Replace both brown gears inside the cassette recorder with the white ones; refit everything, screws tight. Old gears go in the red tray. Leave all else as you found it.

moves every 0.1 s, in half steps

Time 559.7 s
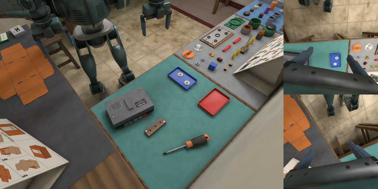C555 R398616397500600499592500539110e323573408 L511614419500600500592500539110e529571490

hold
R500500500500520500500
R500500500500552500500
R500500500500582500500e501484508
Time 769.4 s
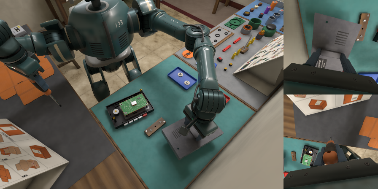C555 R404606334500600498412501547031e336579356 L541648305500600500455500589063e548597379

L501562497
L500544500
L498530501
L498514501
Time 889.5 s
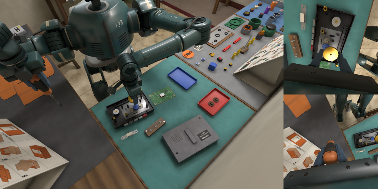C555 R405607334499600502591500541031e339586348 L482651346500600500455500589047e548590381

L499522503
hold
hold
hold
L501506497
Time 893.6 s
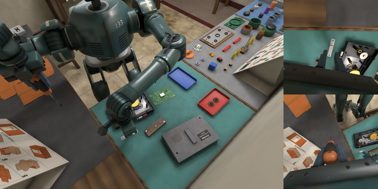C555 R405607334499600502591500541031e339586348 L477657310500600500455500589024e524598367

L500556500
L500536500
L500518500
L500506500
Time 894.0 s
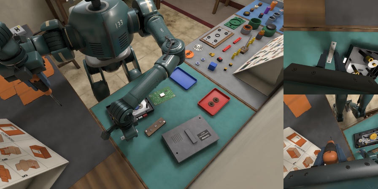C555 R405607334499600502591500541031e339586348 L477666309500600500455500589024e524602367

hold
L500500500501500502476
hold
L500500500500500500500
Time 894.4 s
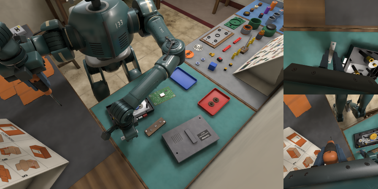C555 R405607334499600502591500541031e339586348 L477666309500600500455500589014e524602367

hold
hold
hold
L501478502
L501456502
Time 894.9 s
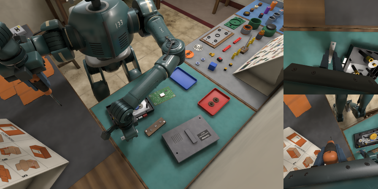C555 R405607334499600502591500541031e339586348 L477665310500600500455500589013e525602367

L501432504
L502426512
L504436533
L510458558
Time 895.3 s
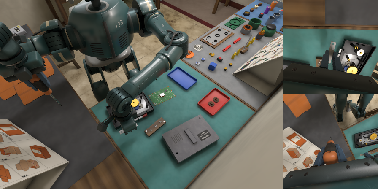C555 R404607334499600502591500541031e339586348 L478651313500600499455500589013e527594369

L513482585
L516494603
L515500612
L514500610e558482540
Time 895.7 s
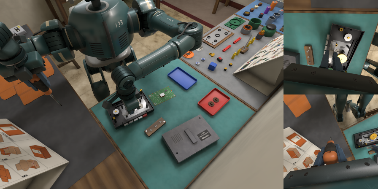C555 R405607334499600502591500541031e339586348 L480649333500600499455501589013e541591376

L512500587
L509500563
L503500531
hold
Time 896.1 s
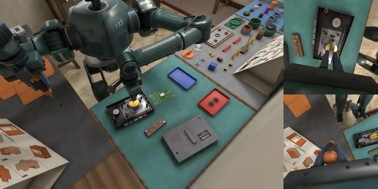C555 R405607334499600502591500541031e339586348 L482648346500600500455500589013e548588382

hold
L500502500
L500504500
L500514500
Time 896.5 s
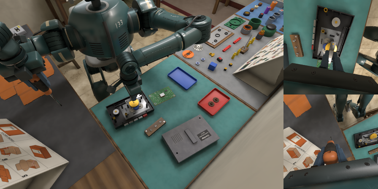C555 R405607334499600502591500541031e339586348 L482649346500600500455500589013e548588381

L498526501
L498532501
L500528500
L500518500
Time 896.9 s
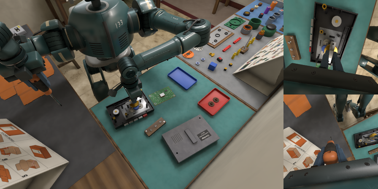C555 R405607334499600502591500541031e339586348 L482655346500600500455500589013e548591381

L500506500
hold
hold
L500504500
L500510500
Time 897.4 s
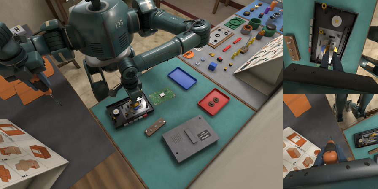C555 R405607334499600502591500541031e339586348 L482655346500600500455500589013e548592381

L501514502
L501514502
L500510500
L499504498498500501500
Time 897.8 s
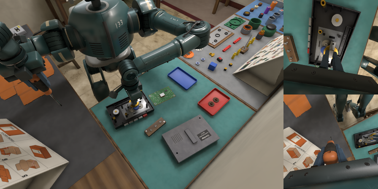C555 R405606334499600502591500541031e339586348 L482658347500600500455500589013e548593380

hold
hold
L500502500500500500511
hold
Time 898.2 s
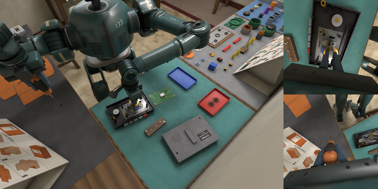C555 R404607334499600502591500541031e339586348 L482658347500600500455500589013e548593380

hold
hold
hold
hold
L500480500
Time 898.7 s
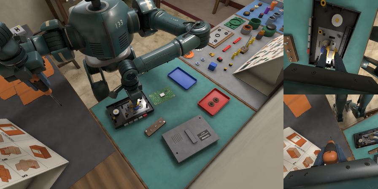C555 R404607334499600502591500541031e339586348 L482658347500600500455500589024e548593380

L504462500500500500504
L515456505
L530464512
L555480520
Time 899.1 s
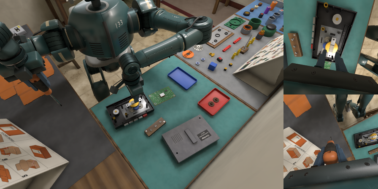C555 R404607334499600502591500541031e339586348 L485650348500600499455500589028e550590383

L577492528
L590500534
L593500535e564502578
L591500536
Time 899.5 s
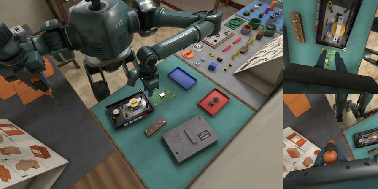C555 R405607334499600502591500541031e339586348 L502649354499600499455500589028e563591397

L586500534
L568502526
L548502518
L523500509
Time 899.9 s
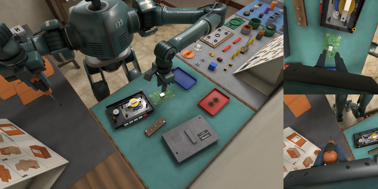C555 R405607334499600502591500541031e339586348 L516650360499600499455500589028e572593411

L508500503
hold
hold
L500522500
L500544500
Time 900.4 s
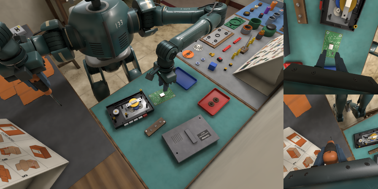C555 R404607334499600502591500541031e339586348 L517651361500600499455500589028e572593412

L500562500
L499564498
L498556501
L500538500
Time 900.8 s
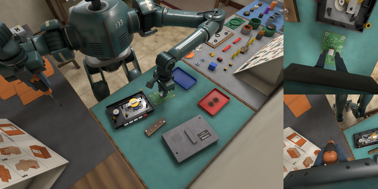C555 R405607334499600502591500541031e339586348 L517663361500600500455500589028e572599410

L500518500e499500498
hold
hold
L500500500500500500472
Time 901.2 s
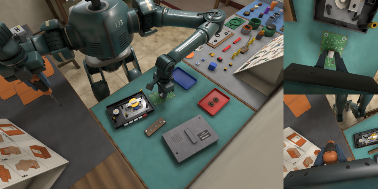C555 R404607334499600502591500541031e339586348 L517666361500600500455500589028e572599410

hold
hold
hold
hold
hold
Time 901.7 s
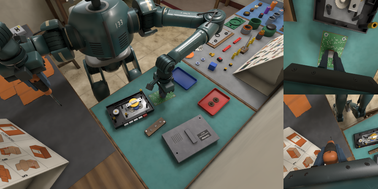C555 R405607334499600502591500541031e339586348 L517666361500600500455500589017e572599410

L500480500
L500458500
L497434499
L497422497
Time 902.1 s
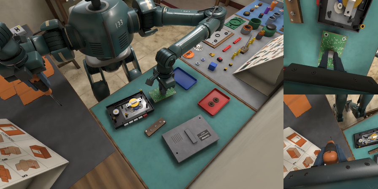C555 R405607334499600502591500541031e339586348 L517656360500600499455500589017e572596411

L484432485
L469452469
L448476447
L431490432e445482418
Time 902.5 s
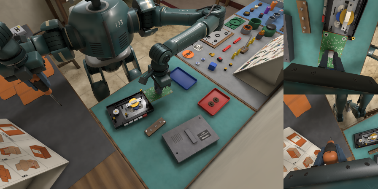C555 R405606334499600502591500541031e339586348 L509647352500600500455500589017e567591403

L423500427
L426500430
L442500443
L458500458
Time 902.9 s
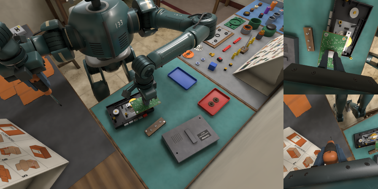C555 R404607334499600502591500541031e339586348 L495647339500600500455500589017e554589387

L479500478
hold
hold
hold
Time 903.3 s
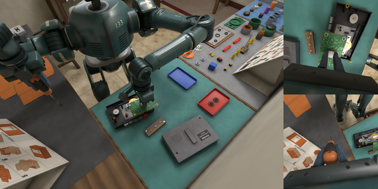C555 R405606334499600502591500541031e339586348 L494647337500600500455500589017e552590384

hold
L481500512
L461502521
L451506527
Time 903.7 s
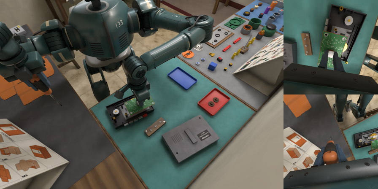C555 R404607334499600502591500541031e339586348 L488647340500600499455500589017e550589383

L452510525
L468520517
L484528508
L495522504501500502500
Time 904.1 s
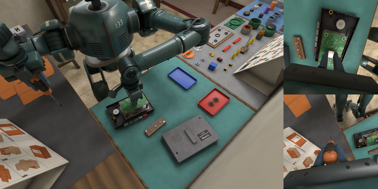C555 R405607334499600502591500541031e339586348 L482652343500600500455500589017e547590380

hold
hold
L502500499
hold
hold
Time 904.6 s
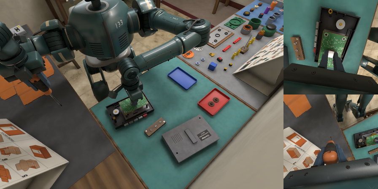C555 R405607334499600502591500541031e339586348 L483652343499600500455500589017e547591380

L500506500
L500512500
L500516500
L499514498
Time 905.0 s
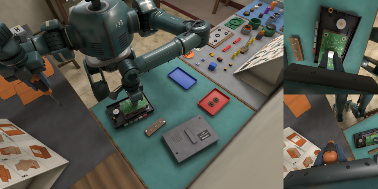C555 R405607334499600502591500541031e339586348 L483654343499600500455500589017e547592380

L500510500
hold
hold
L500502500500498500511
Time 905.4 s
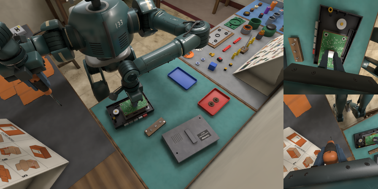C555 R404607334499600502591500541031e339586348 L483655343500600500455500589017e547593380

hold
hold
hold
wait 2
L502480499
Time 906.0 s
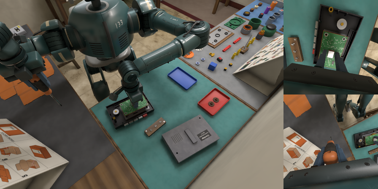C555 R404607334499600502591500541031e339586348 L483656343500600500454500589028e547593380

L506462493500500500490
L519462478
L536476460e505488507
L555490443
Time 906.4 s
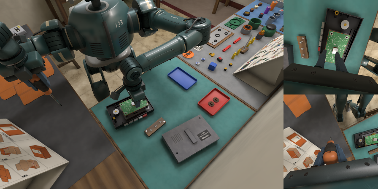C555 R404606334499600502591500541031e339586348 L486649339499600500454500589025e548590381

L568496427
L574500420
L571500423
L556500440
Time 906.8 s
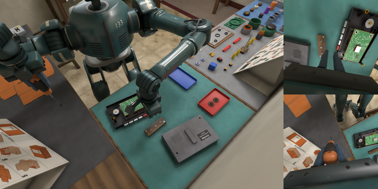C555 R405607334499600502591500541031e339586348 L501649323499600500454500589018e549592381

L538500460
L520500479
hold
hold
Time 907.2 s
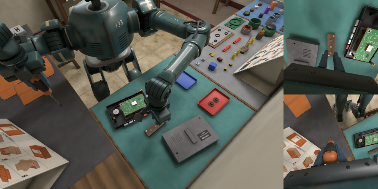C555 R405607334499600502591500541031e339586348 L507649318499600500454500589018e548593381

hold
L499520498500502500500
L499542496
L499558498
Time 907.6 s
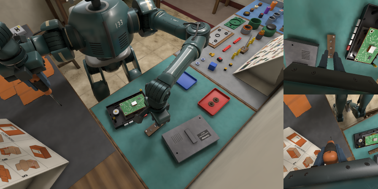C555 R404607334499600502591500541031e339586348 L507653318499600500455500589018e548595380

L500560500
L498550501
L498534501
L500518500
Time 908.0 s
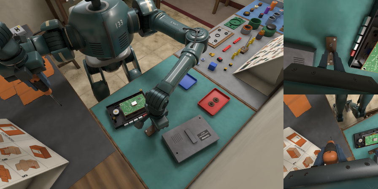C555 R405607334499600502591500541031e339586348 L506663317500600500455500589018e548600379

hold
hold
L500500500500500500482
hold
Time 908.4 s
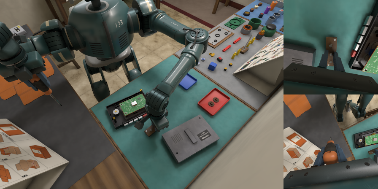C555 R404607334499600502591500541031e339586348 L507664318500600500455500589014e548600379

hold
hold
hold
hold
L500478500
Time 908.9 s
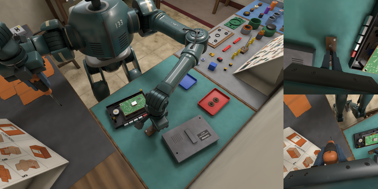C555 R404607334499600502591500541031e339586348 L506664318500600500455500589008e548601379

L500456500
L496432501
L487426505
L465440515e486462497
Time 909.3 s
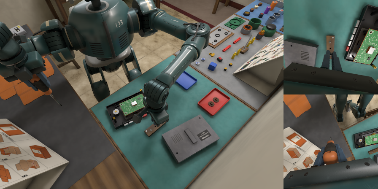C555 R405607334499600502591500541031e339586348 L505650318499600500455500589008e548595380

L439466525
L415486535
L402494542
L401498542
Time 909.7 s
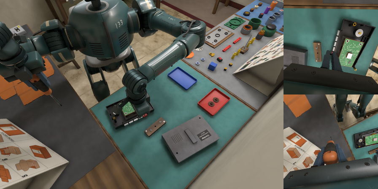C555 R404607334499600502591500541031e339586348 L487647325500600500455500589008e542590377

L406502540
L430510529
L456518519
L479528508
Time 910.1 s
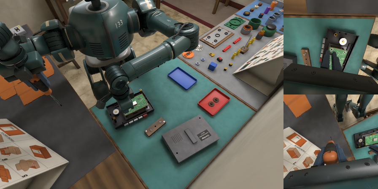C555 R405607334499600502591500541031e339586348 L474649331500600500455500589008e536590373

L494532502
L500522500
hold
L500502500
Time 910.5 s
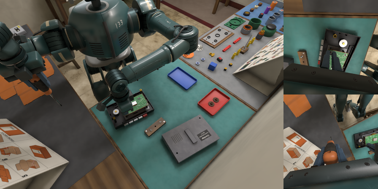C555 R405607334499600502591500541031e339586348 L473653331499600500455500589008e535592373

hold
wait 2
L500504500
L502508499
L502512499
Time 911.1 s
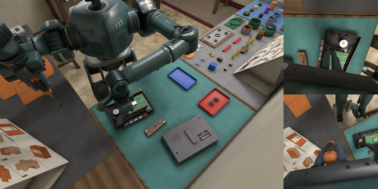C555 R404607334499600502591500541031e339586348 L473654331499600500455500589008e535593373

L500512500
hold
hold
hold
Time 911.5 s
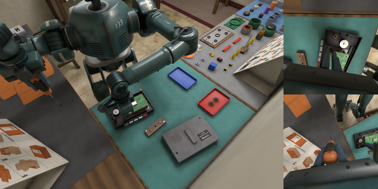C555 R405607334499600502591500541031e339586348 L474656331499600500455500589008e535594373

L500502500500500500510
hold
hold
hold
